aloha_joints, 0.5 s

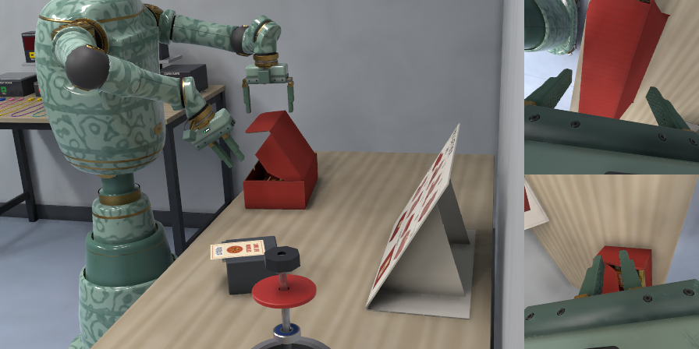R joints 96 63 -118 130 57 -61 10, 436 -231 177, 50 18 -85, -86 1 -50, 24. L joints 80 11 -73 86 120 -129 27, 478 18 248, 0 0 -100, 100 0 0, 110. Torso joints 375. Base. Camera 906 -1857 686, -23 92 -31, 97 22 -7
[1.398, 0.195, -1.270, 1.498, 2.089, -2.246, 0.469, 1.00, 1.684, 1.106, -2.064, 2.277, 0.997, -1.061, 0.181, 0.22, 0.375, 0.000, 0.000, 0.000]

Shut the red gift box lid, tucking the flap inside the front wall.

[1.291, 0.185, -1.278, 1.480, 1.942, -2.177, 0.414, 1.00, 1.684, 1.107, -2.064, 2.277, 0.996, -1.062, 0.182, 0.22, 0.375, 0.000, 0.000, 0.000]
